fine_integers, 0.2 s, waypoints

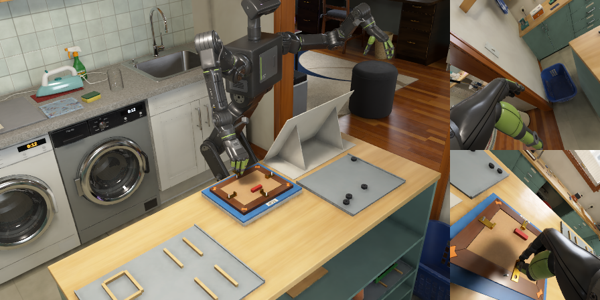R 304 -557 91, -4 -5 -100, 95 -32 -3, 0, tips 15 36 124, 17 52 126, 6 45 63, -10 43 56, -22 41 51. L 507 338 331, 0 0 -100, -100 0 0, 96, tips 15 12 123, 21 -106 124, 4 -106 125, -13 -107 122, -28 -104 102. Base. Camera 1179 -1758 1061, -53 68 -50, 81 59 -6
30366,-55711,9078,25410,18237,-1000,0,1532,3636,12445,1748,5193,12578,646,4536,6302,-1004,4303,5581,-2188,4143,5130,50699,33797,33116,22213,-22196,-8,9600,1504,1198,12309,2111,-10565,12424,396,-10618,12530,-1255,-10691,12154,-2815,-10437,10222,0,0,0

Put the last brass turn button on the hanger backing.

30473,-55745,9079,25506,18133,-1009,0,1849,5126,11940,1848,4291,12269,648,4544,6304,-1015,4330,5555,-2131,4086,5096,50831,33812,33046,22197,-22190,-18,9600,1502,1196,12309,2111,-10565,12424,394,-10618,12530,-1256,-10691,12154,-2816,-10436,10223,1,5,-3
